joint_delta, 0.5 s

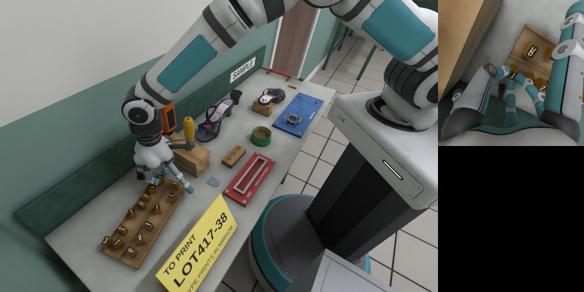R joints 9 53 81 0 47 -37, 678 -97 841, -1 0 -100, 88 47 -1, 13, tips 0 -13 147, 109 -35 133, 9 12 147, -9 12 147, -107 -35 134. Torso joints 694. Base. Camera 619 338 1379, -19 -68 -71, -97 23 4

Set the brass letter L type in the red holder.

R499491504500505501487t500502499i501500499m499498499r501499499l500500500 B500500500
